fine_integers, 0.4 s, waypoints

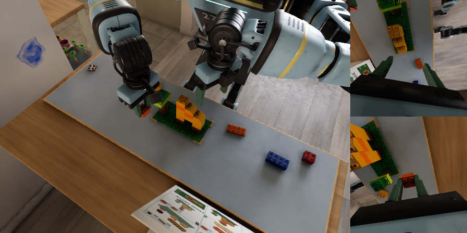R 593 -48 130, 0 -1 -100, 99 -13 0, 30. L 471 118 179, 1 0 -100, -91 41 -1, 80. Base. Camera 877 240 660, -49 -29 -82, -53 85 1
59283,-4775,13004,23563,20737,-90,3039,47088,11776,17902,-17008,26333,-136,8037,0,0,0

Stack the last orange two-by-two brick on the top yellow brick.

53063,1186,17715,22805,21633,-109,45,44446,20906,15689,-9963,29707,-50,8037,0,0,-1
